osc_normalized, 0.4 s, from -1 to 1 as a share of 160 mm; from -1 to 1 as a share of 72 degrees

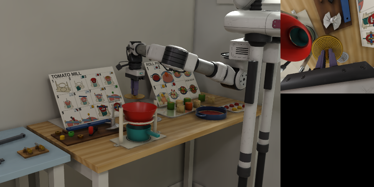R 703 124 195, 0 1 -100, 91 -41 0, 11. Base. Camera -256 1582 622, 52 -82 -24, -84 -54 1

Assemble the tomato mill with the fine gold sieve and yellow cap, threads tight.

[-0.390, 0.424, 0.014, -0.002, 0.004, -0.032, 1.00, 0.000, 0.000, 0.000]
